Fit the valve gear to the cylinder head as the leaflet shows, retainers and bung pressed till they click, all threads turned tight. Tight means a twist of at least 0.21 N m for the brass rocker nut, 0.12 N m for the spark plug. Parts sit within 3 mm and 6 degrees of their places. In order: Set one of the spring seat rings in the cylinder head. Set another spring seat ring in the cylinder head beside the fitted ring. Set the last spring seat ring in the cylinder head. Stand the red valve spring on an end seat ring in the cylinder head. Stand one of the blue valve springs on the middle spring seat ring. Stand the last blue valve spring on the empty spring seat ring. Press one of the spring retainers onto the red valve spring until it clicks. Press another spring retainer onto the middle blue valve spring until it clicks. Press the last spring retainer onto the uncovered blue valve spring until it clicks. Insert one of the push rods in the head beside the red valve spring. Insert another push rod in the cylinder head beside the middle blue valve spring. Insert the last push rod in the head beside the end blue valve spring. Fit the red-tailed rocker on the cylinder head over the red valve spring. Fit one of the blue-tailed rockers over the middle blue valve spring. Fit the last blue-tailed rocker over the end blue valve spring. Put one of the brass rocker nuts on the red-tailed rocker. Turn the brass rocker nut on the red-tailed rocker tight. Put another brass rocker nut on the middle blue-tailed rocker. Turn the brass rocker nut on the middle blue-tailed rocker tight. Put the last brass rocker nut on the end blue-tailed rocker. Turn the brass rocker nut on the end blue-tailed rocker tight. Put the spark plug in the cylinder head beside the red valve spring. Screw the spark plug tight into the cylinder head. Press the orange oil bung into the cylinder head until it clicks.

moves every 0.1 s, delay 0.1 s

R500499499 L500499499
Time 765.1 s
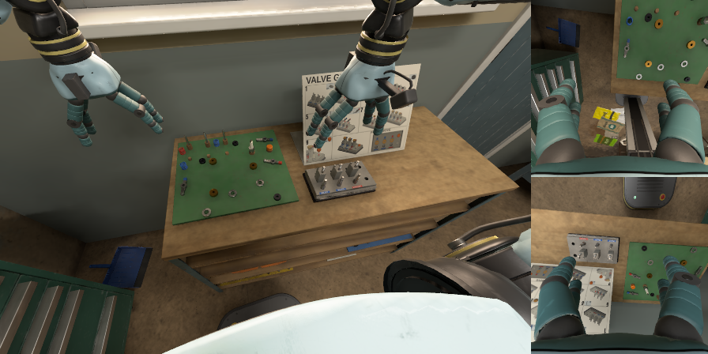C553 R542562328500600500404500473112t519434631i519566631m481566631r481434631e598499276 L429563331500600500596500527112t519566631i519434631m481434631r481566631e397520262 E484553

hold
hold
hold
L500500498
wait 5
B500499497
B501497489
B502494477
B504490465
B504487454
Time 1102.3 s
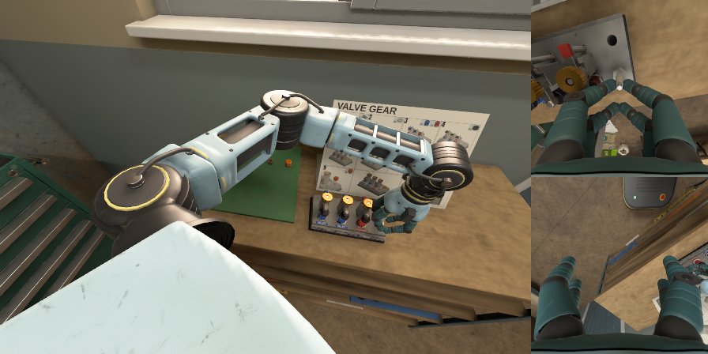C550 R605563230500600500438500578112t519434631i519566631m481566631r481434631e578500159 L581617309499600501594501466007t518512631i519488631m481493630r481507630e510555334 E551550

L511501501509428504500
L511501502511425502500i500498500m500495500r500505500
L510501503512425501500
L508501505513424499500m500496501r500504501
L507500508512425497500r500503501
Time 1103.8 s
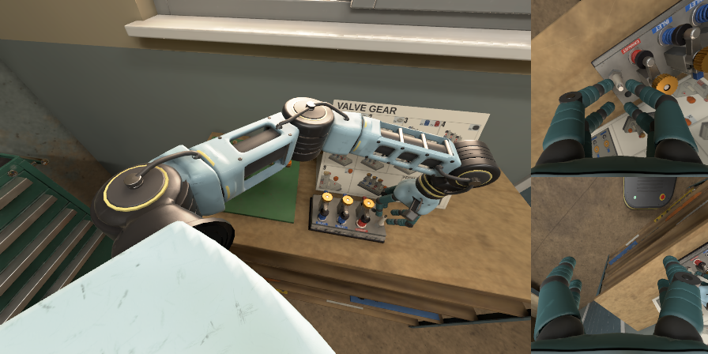C550 R604563230500600500438500578112t519434631i519566631m481566631r481434631e578500159 L586617317487599511425483564014t518515631i519485631m481486631r481514631e518554326 E551550

hold
hold
Lt500495500i500505500m500504500r500496500
Lt500496498i500506498m500505498r500495498
Lt500495500i500505500m500504500r500496500
L499500499500504500500t500497499i500506498m500505498r500495498
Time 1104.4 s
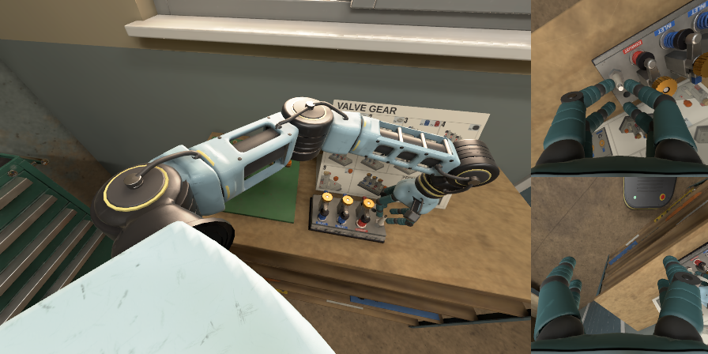C550 R604563230500600500438500578112t519434631i519566631m481566631r481434631e578500159 L586617317487599511424483563008t518512631i519487631m481489631r481511630e518554326 E551550

L501500497497522502500t500493497i500511495m500509496r500491496
L503501494494543505500t500490495i500516492m500514493r500486493
L503501492492560507500
L503501490491568507500t500490496i500516493r500490496
L501500489491570507500
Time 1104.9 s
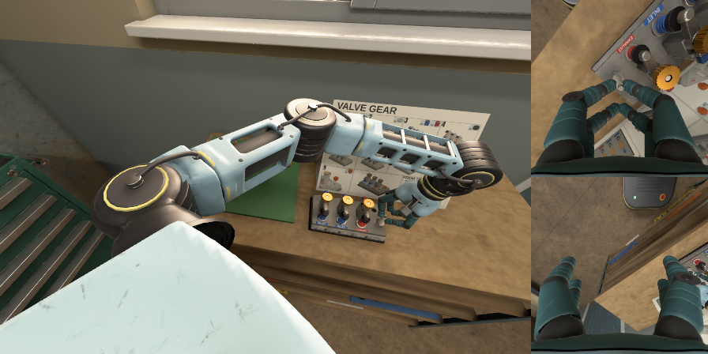C550 R604563230500600500438500578112t519434631i519566631m481566631r481434631e578500158 L587617315486598511460485590005t519511630i519489630m481494628r481506628e519554324 E551550

L498500489490571508500
L496500489490571508500
L494500489490572508500
L492499490490572508500
L490499492490571508500
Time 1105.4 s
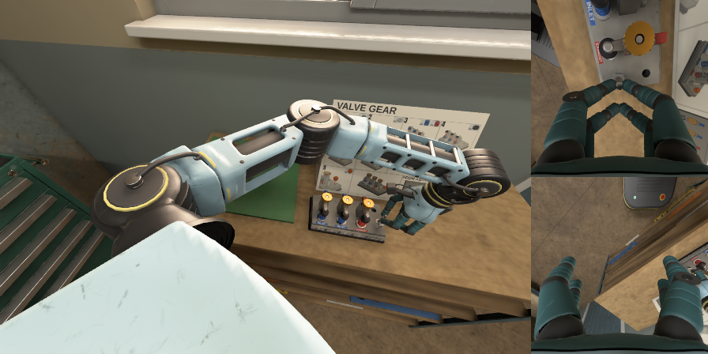C550 R604563230500600500438500578112t519434631i519566631m481566631r481434631e577500158 L586618311487598511553498585005t519510630i519489631m481494628r481506629e520554324 E551550

L489499494490571508500
L488498496490571508500
L487498498490571508500
L487498500490571508500
L487498502490572508500
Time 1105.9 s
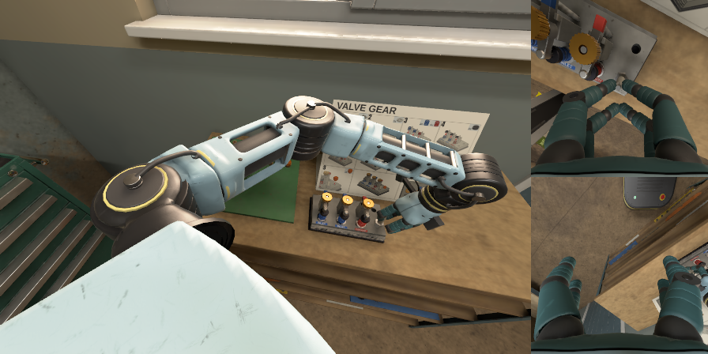C550 R604563230500600500438500578112t519434631i519566631m481566631r481434631e578500159 L583618309486598511599513503005t519510630i519489631m481494628r481506629e517553327 E551550

L488498504491568507500
L491498504493550505500
L494498503496529503500
hold
L498499501
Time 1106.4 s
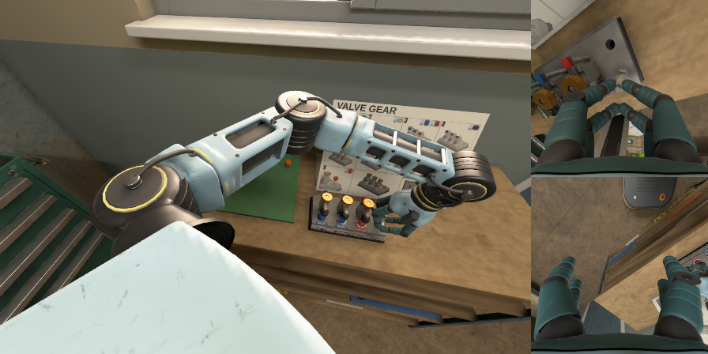C550 R604563230500600500438500578112t519434631i519566631m481566631r481434631e578500159 L580617310487599511575517436005t519510630i519489631m481494628r481506629e515553329 E551550

hold
hold
Lt500494498i500513494m500508497r500493497
L499499500501495500500t500498499i500504498m500503499r500498499
L501500499503477498500t500501500i500499500m500499500r500501500
L504501498506457495500t500503500i500497500m500497500r500503500
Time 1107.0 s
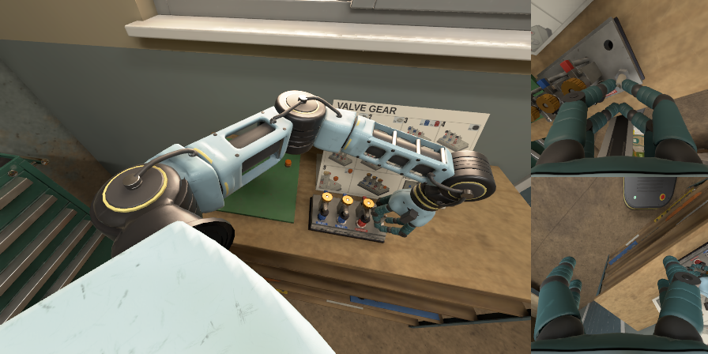C550 R604563230500600500438500578112t519434631i519566631m481566631r481434631e578500159 L580617310487599511575517437006t519511630i519488631m481494629r481506629e515553329 E551550

L507501497508441493500
L509502498510433492500
L510501499510430492500
L510501501510429492500
L509500503510428492500i500499500m500497501r500503501
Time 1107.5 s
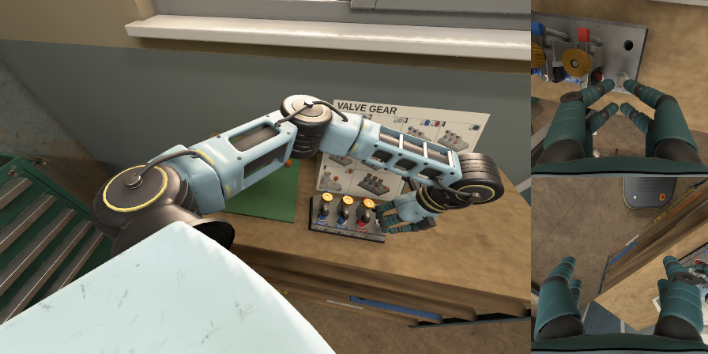C550 R604563230500600500438500578112t519434631i519566631m481566631r481434631e578500159 L583618309487598511598512513011t519513630i519486631m481491629r481509629e518554326 E551550

L508500505510428492500t500501501m500496502r500505502
L506500508510429492500m500495502r500505502
L505500509510429492500t500502501
L503499510510429492500r500503501
L501499511510429491500
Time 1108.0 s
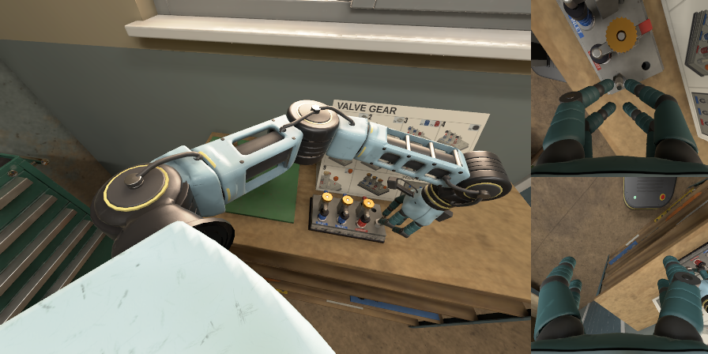C550 R604563230500600500438500578112t519434631i519566631m481566631r481434631e578500159 L586618311486598511553498585013t519514631i519485631m481487631r481513631e520554324 E551550

L499498511510429491500m500499500
L497498511510428492500
L495497511510428492500
L494498509509432492500
L494498506507450494500
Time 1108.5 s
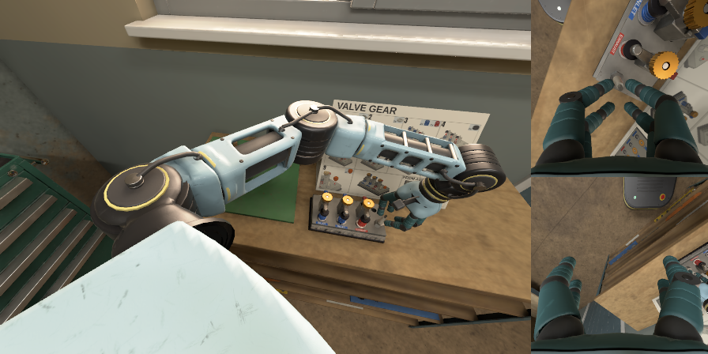C550 R604563230500600500438500578112t519434631i519566631m481566631r481434631e578500159 L587617316486598511451483585014t519515631i519485631m481485631r481515631e519555325 E551550

hold
hold
hold
L499499500500499500500
hold
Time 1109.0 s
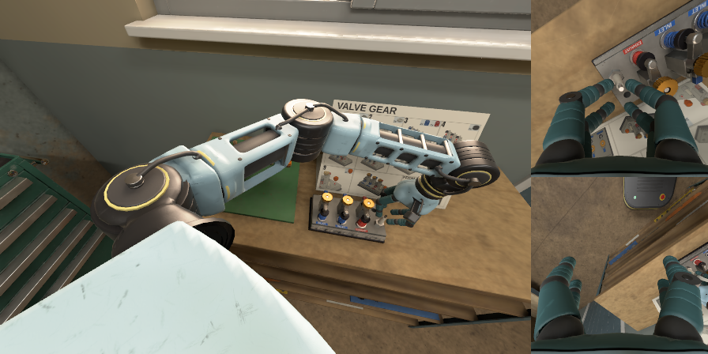C550 R604563230500600500438500578112t519434631i519566631m481566631r481434631e578500159 L586617317486598511424482563014t519515631i519485631m481485631r481515631e518555326 E551550

hold
Lt500495500i500505500m500504500r500495500
hold
L498500500500501500500m500504500
L499500500499505500500t500497499i500505498m500503499r500496498
L501500497497522502500t500494497i500510495m500508496r500491496
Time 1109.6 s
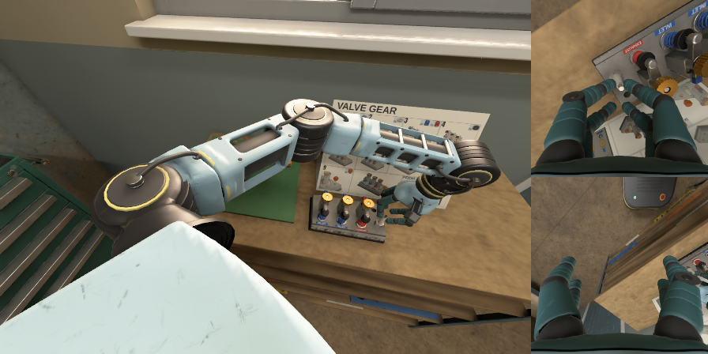C550 R604563230500600500438500578112t519434631i519566631m481566631r481434631e578500159 L586617317486598511425482563008t519512632i519488632m481489631r481510631e518555326 E551550

L503501495494543505500t500490495i500516492m500513493r500486493
L503501492492559507500m500512494
L502501490491567507500t500489496i500516493m500511496r500489495
L500501489490570507500r500490495
L499500489490571508500m500510496
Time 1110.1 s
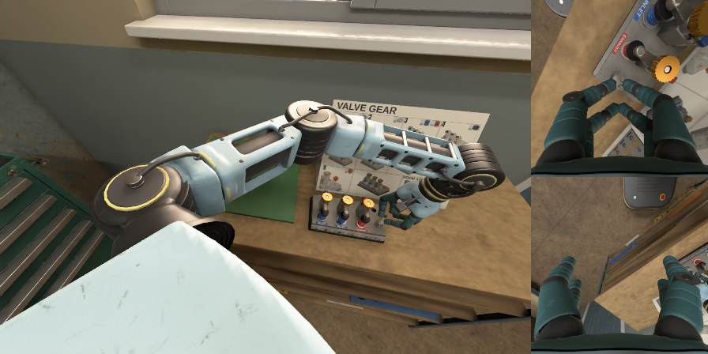C550 R604563230500600500438500578112t519434631i519566631m481566631r481434631e578500159 L587618314486598511478486597005t519511631i519489631m481494629r481505629e520555324 E551550

L496500489490571508500
L494500489490571508500
L492500490490571508500
L491499492490571508500
L489499494490572508500
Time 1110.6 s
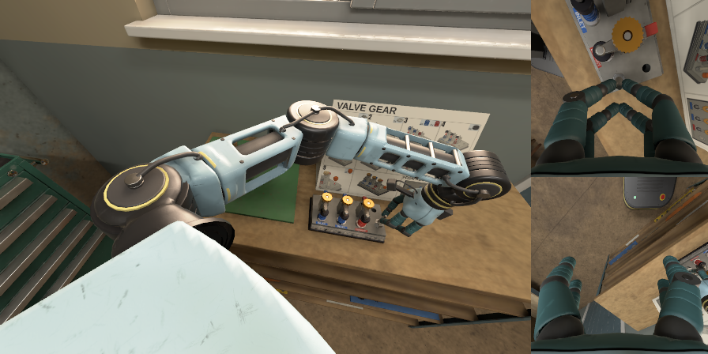C550 R604563230500600500438500578112t519434631i519566631m481566631r481434631e577500158 L586618310486598511569501573005t519510631i519489631m481494629r481505629e519554324 E551550

L488499495490572508500
L487498498490571508500t499492496i500517492
L487498500490571508500r500491495
L487498502490571508500
L488498504490568508500
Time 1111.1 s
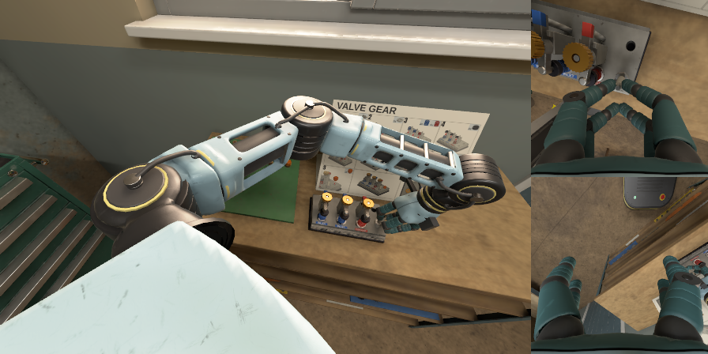C550 R604563230500600500438500578112t519434631i519566631m481566631r481434631e578500159 L582618309487598511597515483005t519510630i519488631m481494629r481505629e517554328 E551550

L491498504493550506500
hold
hold
hold
L498499500500501500500
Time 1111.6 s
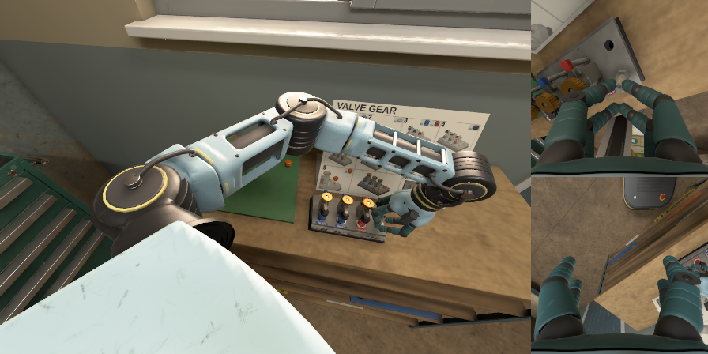C550 R604563230500600500438500578112t519434631i519566631m481566631r481434631e578500159 L580617310486598511574518435005t519510630i519489631m481494629r481505629e515553329 E551550

hold
hold
Lt500494498i500514494m500508497r500492497
L499500500500496499500t500498499i500505498m500503499r500497499
L501500499503478497500t500501500i500499500m500499500r500501500
L504501497506457495500t500503500i500497500m500497500r500503500
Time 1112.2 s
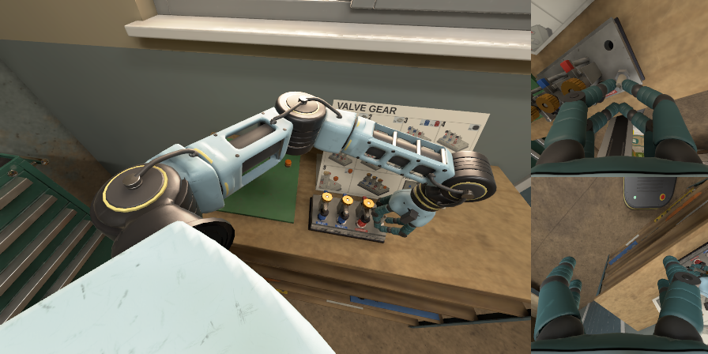C550 R604563230500600500438500578112t519434631i519566631m481566631r481434631e578500159 L580617310487599511578517439007t519511630i519488632m481493629r481506629e515553329 E551550

L507501497508440494500
L509502498509432493500
L510501500510430492500
L510501501510429492500i500499500m500498500r500502500
L509500503510429492500t500501501m500496501r500504501
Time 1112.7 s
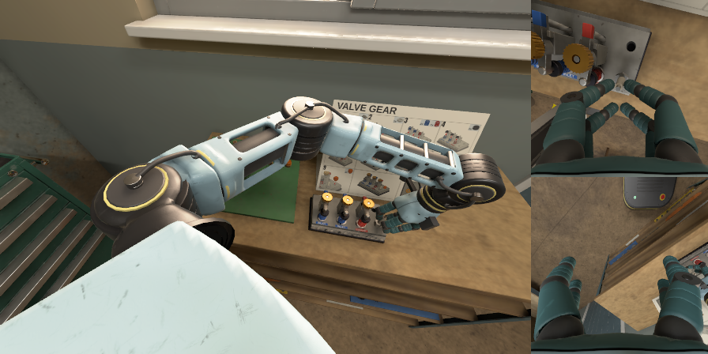C550 R604563230500600500438500578112t519434631i519566631m481566631r481434631e578500159 L584618309486598511597511523011t519513630i519486631m481491629r481509629e518554326 E551550

L508500505510429492500m500495502r500505502
L506500508510429492500t500501501
L505500509510428492500t500501500m500497501r500503501
L503499510510428492500
L501498511510428492500r500502500
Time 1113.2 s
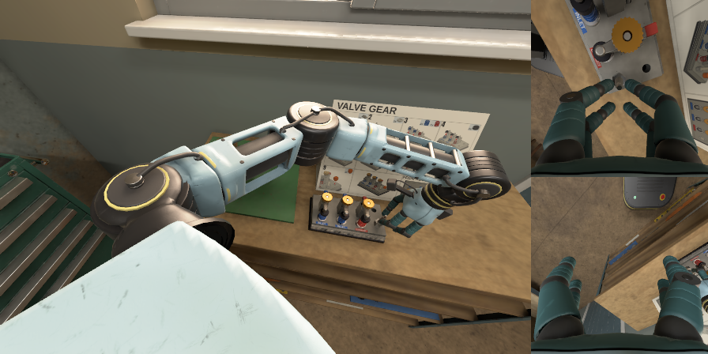C550 R604563230500600500438500578112t519434631i519566631m481566631r481434631e578500159 L587618312486598511536495593013t519515631i519485632m481486631r481514631e520555323 E551550

L499498511510429492500
L497498511510429492500e498496503
L495498511510429492500e495498505
L493498509510432492500e496498506
L494498506507450494500
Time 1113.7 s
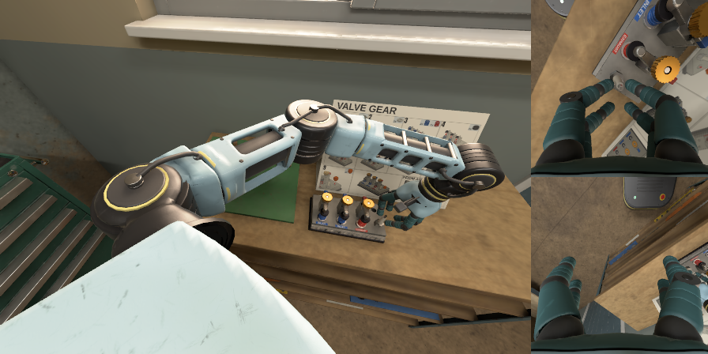C550 R604564230500600500438500578112t519434631i519566631m481566631r481434631e578500159 L586618316486598511443483580014t519515631i519485632m481485631r481515631e519555325 E551550

L496499504504471497500
hold
hold
hold
hold
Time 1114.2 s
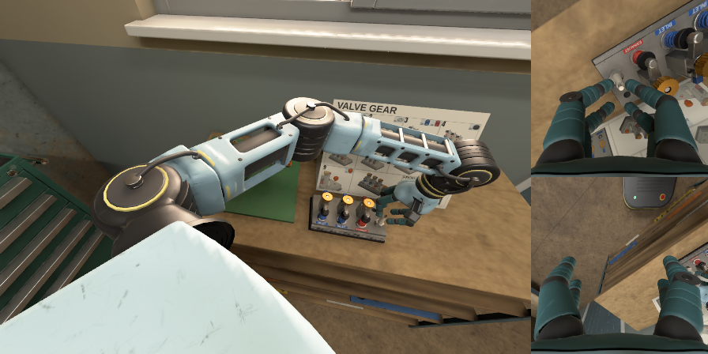C550 R604563230500600500438500578112t519434631i519566631m481566631r481434631e578500159 L586617317486598511424482563014t519515631i519485632m481485631r481515631e518554326 E551550

Lt500496500i500505499m500505500r500496500
hold
Lt500496500m500504500r500496500
L499499499500505500500t500499499i500504499m500503499r500497499
L501500497497523502500t500495497i500510496m500508496r500492496
L502501494494543504500t500491496i500516493m500513494r500487494
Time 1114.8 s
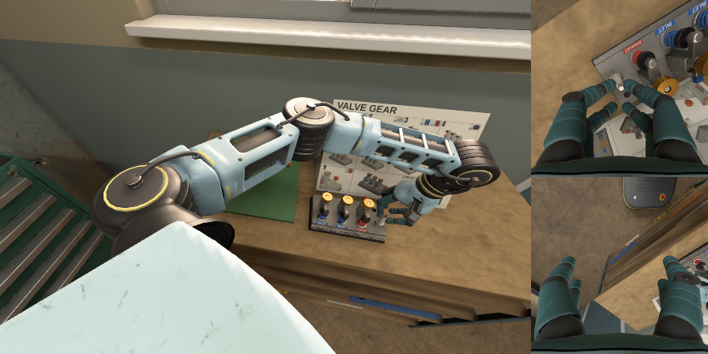C550 R604563230500600500438500578112t519434631i519566631m481566631r481434631e578500159 L586617317486598511429482568008t519512630i519488631m481491630r481510630e519554325 E551550

L503501492492559506500m500512494r500488494
L502501490491567507500t500491496i500516493m500510495
L500500489490570508500r500491496
L498500489490571508500
L496500489490571508500
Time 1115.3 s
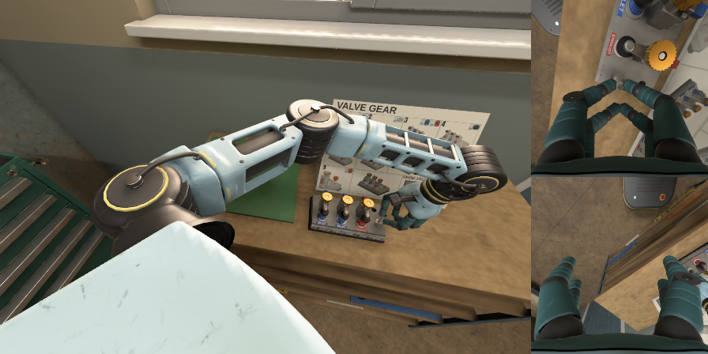C550 R604563230500600500438500578112t519434631i519566631m481566631r481434631e577500158 L587618313486598511507490599005t519511630i519489631m481495628r481506628e520554324 E551550

L494500489490571508500
L492499491490571508500
L491499492490571508500
L489498494490572508500
L488498496490572508500
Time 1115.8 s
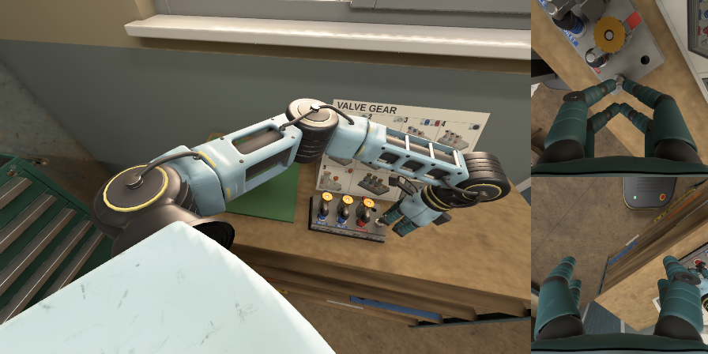C550 R604563230500600500438500578112t519434631i519566631m481566631r481434631e577500159 L585618309486598511586507550005t519510629i519489631m481495628r481506628e519554325 E551550

L488498498490572508500
L487498500490571508500
L488497503490571508500
L489497504491567507500t500493498i500517492
L492498504493550505500
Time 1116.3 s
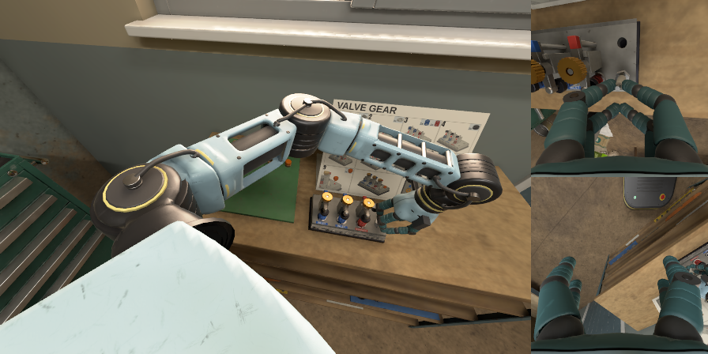C550 R604563230500600500438500578112t519434631i519566631m481566631r481434631e578500159 L581617309486598511588517456005t519510629i519489631m481495628r481506628e516553328 E551550

L495498503
L497499502
hold
hold
hold
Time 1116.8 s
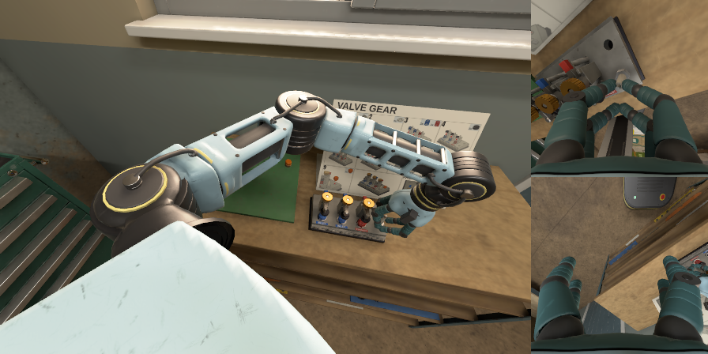C550 R604563230500600500438500578112t519434631i519566631m481566631r481434631e578500159 L580617310487599511574517435005t519510630i519489631m481495628r481506628e515553329 E551550

Lt500495498i500513494m500507497r500493497
L499499500501496500500t500498499i500505498m500502499r500498499
L502500499503478498500t500501500i500499500m500499500r500501500
L505501498506457495500t500502500i500497500m500498500r500502500
L508501497509440493500i500498500m500498500r500502500
L509501498510433492500t500501500
L509501499510430492500
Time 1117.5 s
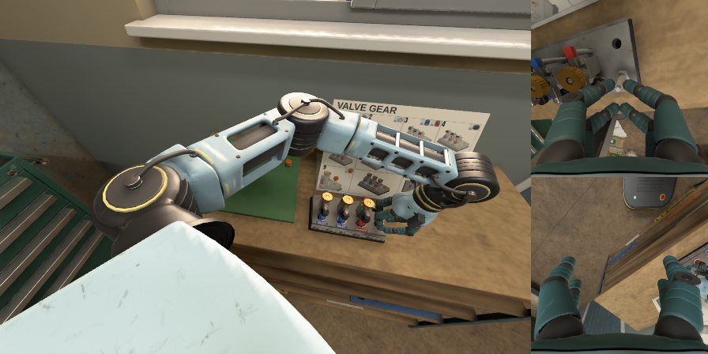C550 R604563230500600500438500578112t519434631i519566631m481566631r481434631e578500159 L582617309486598511595516475010t519512630i519486632m481492629r481509629e517553327 E551550

L509501501510429492500i500498499m500497500r500502500
L509500503510428492500i500498500m500497501r500502501
L508500505510429492500t500501501i500499500m500495502r500504502
L507500508510429492500t500502501
L505500509510429492500m500496501r500504501
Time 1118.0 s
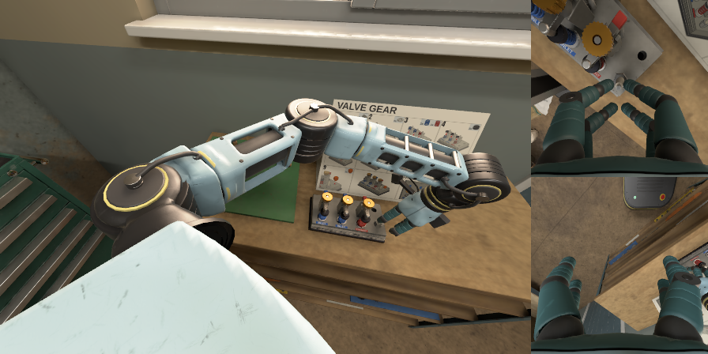C550 R604563230500600500438500578112t519434631i519566631m481566631r481434631e578500159 L586618310486598511575503566012t519513630i519485631m481489630r481511630e520554324 E551550

L503499510510428491500m500497501r500503501
L501499511510428491500
L499498511510428491500
L497498511510429492500
L495498511510429492500
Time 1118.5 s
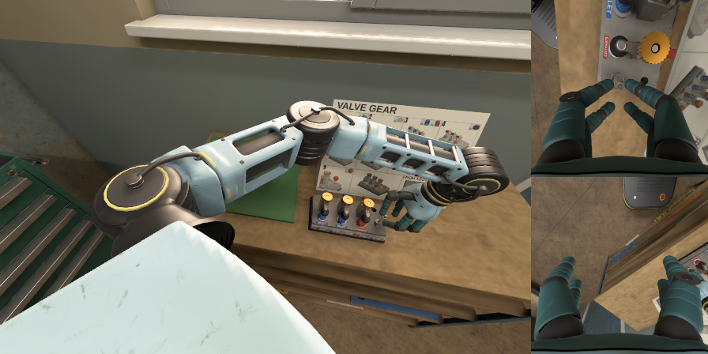C550 R604563230500600500438500578112t519434631i519566631m481566631r481434631e578500159 L587618314487598511487487598013t519514631i519485631m481486631r481515631e520555324 E551550

L494498509509432493500
L494498506507450494500
hold
hold
L498499501
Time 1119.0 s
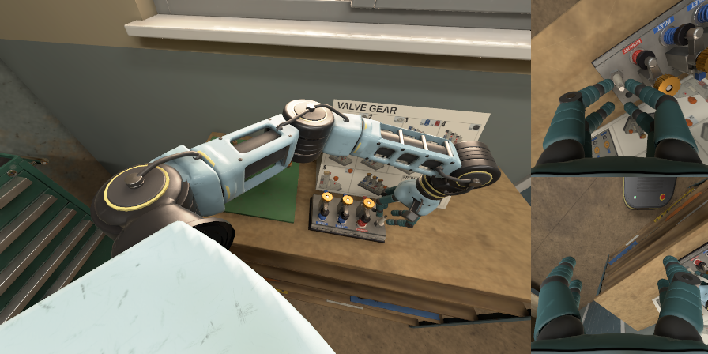C550 R604563230500600500438500578112t519434631i519566631m481566631r481434631e578500158 L586617317487598511425482564013t519514631i519485631m481485631r481515631e518555326 E551550

L499499500500499500500
hold
hold
Lt500496501i500505500m500504500r500495500
hold
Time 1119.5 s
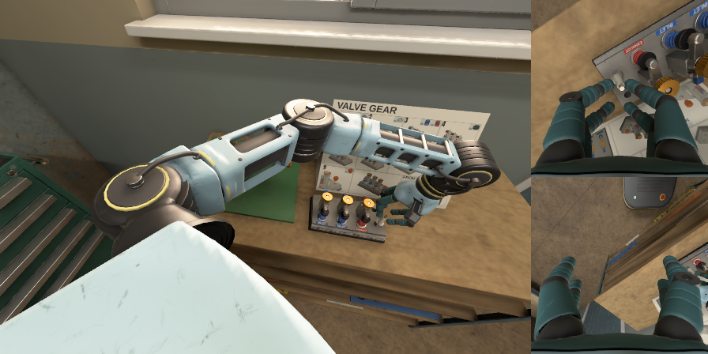C550 R604563230500600500438500578112t519434631i519566631m481566631r481434631e578500159 L586617317486598511424482563013t519514631i519485631m481486631r481515631e518555326 E551550

Lt499500500i500502499m500502499r500498499
L499500500499504500500t500497498i500506497m500505498r500495498
L501501497497522502500t500493496i500511494m500510495r500491495
L503501495494543505500t500490496i500515493m500514494r500487494
L503501492492560507500t500491496
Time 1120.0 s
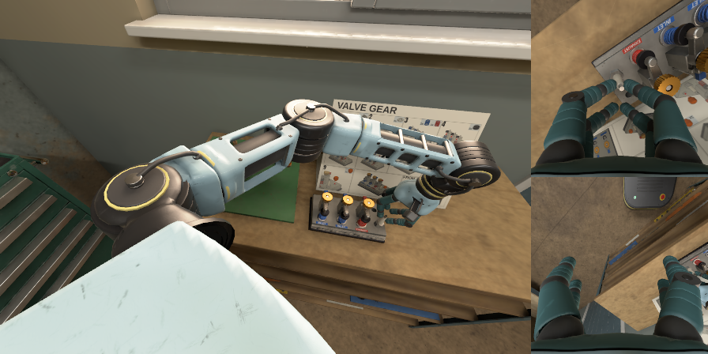C550 R604563230500600500438500578112t519434631i519566631m481566631r481434631e578500158 L586617316486598511437483576006t519512630i519490630m481494628r481506628e519555325 E551550

L502501490491567507500t500491496i500514494m500510496r500490496
L501500489490570508500i500515494
L499500489490571508500
L496500489490571508500
L494500490490572508500
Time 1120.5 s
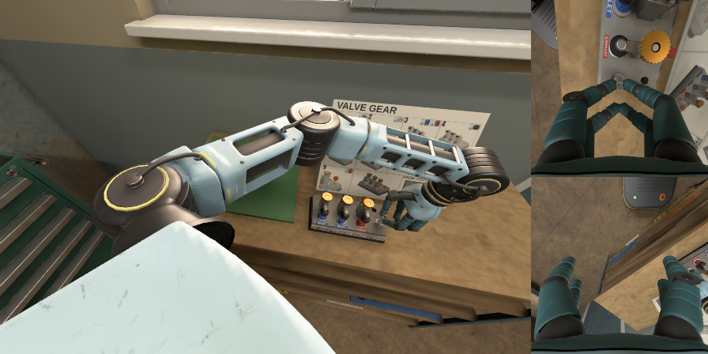C550 R604563230500600500438500578112t519434631i519566631m481566631r481434631e578500159 L587618312486598511517491598005t519511630i519489630m481494629r481506629e520555323 E551550

L492499491490572508500
L491499492490572508500
L489499494490571508500
L488498496490571508500
L488498498490571508500
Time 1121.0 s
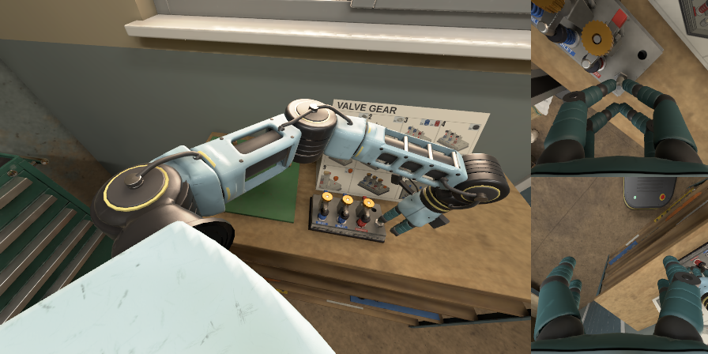C550 R604563230500600500438500578112t519434631i519566631m481566631r481434631e578500159 L585618309486598511591508541005t519510630i519489631m481494629r481506629e519554325 E551550

L488498500490571508500
L488498502490571508500t499493498i501516492
L489497504491568507500
L492498504493550505500
L495498503496529503500
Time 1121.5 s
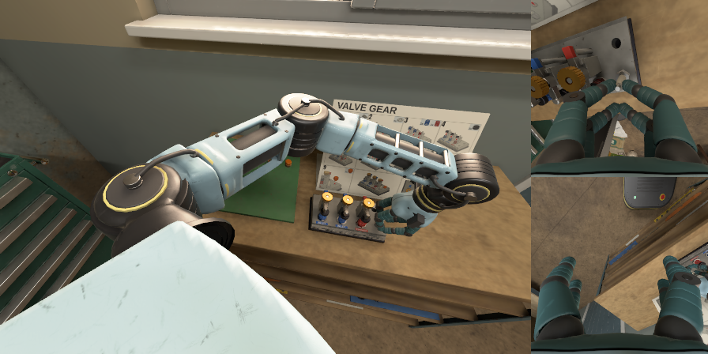C550 R604563230500600500438500578112t519434631i519566631m481566631r481434631e578500159 L581617309487598511584517449005t519510630i519489631m481494629r481506629e516553328 E551550

hold
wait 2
Li501517491
Lt500495498i501513494m500507497r500493497
Lt500498499i500504498m500502499r500498499
L499500500500496500500t500501500i500499500m500499500r500501500
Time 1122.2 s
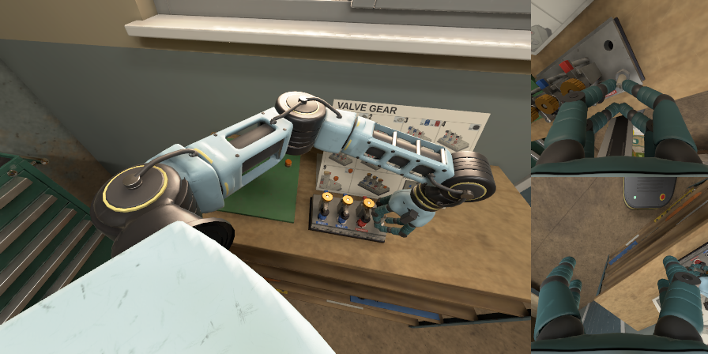C550 R604563230500600500438500578112t519434631i519566631m481566631r481434631e578500159 L580617310487599511574517435006t519511630i519489631m481494629r481506629e515553329 E551550

L502500498503478498500t500503500i500497500m500497500r500503500
L505501497506457495500
L507501497508441493500
L509501498509433492500t500499500
L509501499510430492500t500500501i500499500m500496501r500503501
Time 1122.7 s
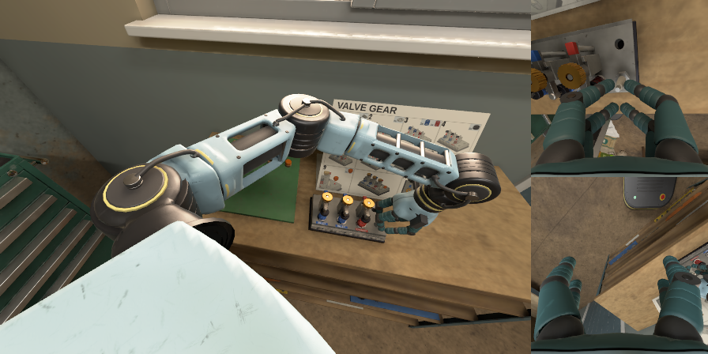C550 R604563230500600500438500578112t519434631i519566631m481566631r481434631e578500159 L582618309487599511598515484011t519513630i519486631m481491629r481509629e517554327 E551550

L509501501510429492500t500501501m500495502r500505502
L509501504510429492500
L508501505510429492500t500502500m500496501r500504501
L507500508510428492500
L505499509510428492500t500501500
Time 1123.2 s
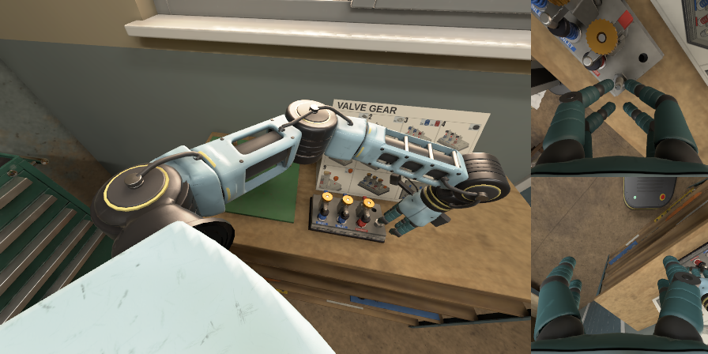C550 R604563230500600500438500578112t519434631i519566631m481566631r481434631e578500159 L586618310486598511569501573013t519515631i519485631m481486631r481514631e520555324 E551550

L503499510510428492500e504498496
L501499511510429492500
L499498511510429492500
L497498511510429492500
L495498510510428492500
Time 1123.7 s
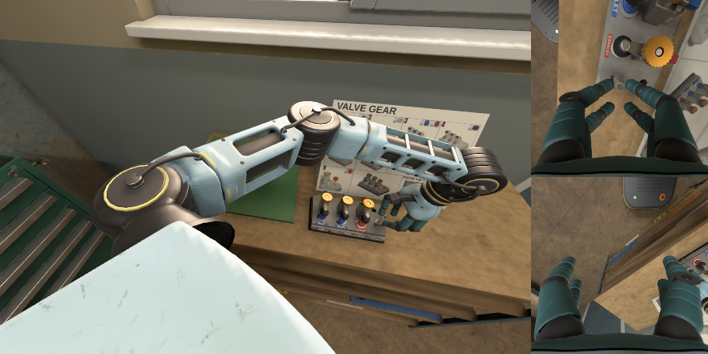C550 R604564230500600500438500578112t519434631i519566631m481566631r481434631e578500159 L587618314486598511478486597014t519515631i519485631m481485631r481514631e520555324 E551550

L493498509510432492500
L494498507507450494500
L496498504504471496500
hold
hold
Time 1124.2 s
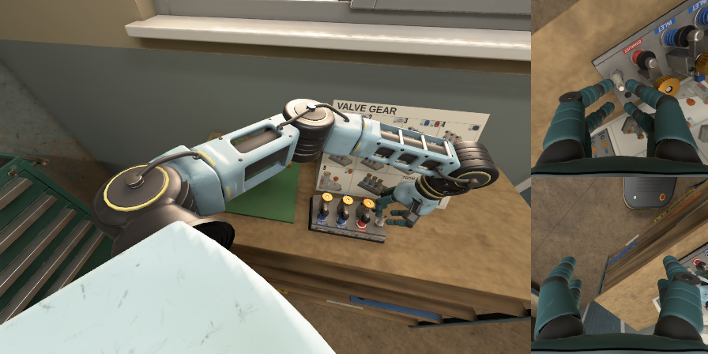C550 R604564230500600500438500578112t519434631i519566631m481566631r481434631e578500158 L586618317486598511424483563014t519515631i519485631m481485631r481514631e518555326 E551550

hold
hold
Lt500496500i500505500m500504500r500496500
L498500500500501500500
Lt500496500
L499500499499505501500t500498499i500504498m500503499r500497499
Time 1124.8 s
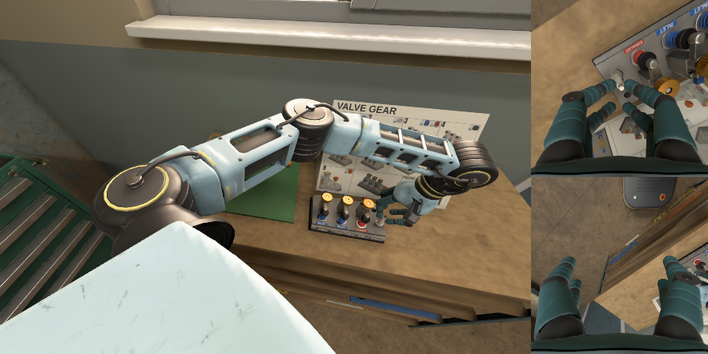C550 R604564230500600500438500578112t519434631i519566631m481566631r481434631e578500159 L586618317487598511424483563008t519512631i519488632m481488631r481511631e518555326 E551550

L501500497497522503500t500495497i500510495m500508496r500492496
L503501494494543505500t500491496i500515493m500513494r500487494
L503501492492559506500t500491496i500515493m500512494r500488494
L502501490491567507500t500490496
L500500489490570507500i500515493m500509496r500491496
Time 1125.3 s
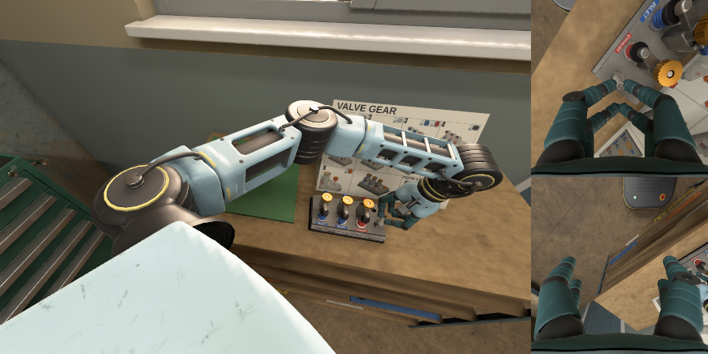C550 R604564230500600500438500578112t519434631i519566631m481566631r481434631e578500158 L587618315486598511469485594005t519511630i519490630m481494628r481506628e520555324 E551550

L499500489490571508500
L496500489490571508500
L494500490490571508500
L492499491490572508500
L491499492490572508500
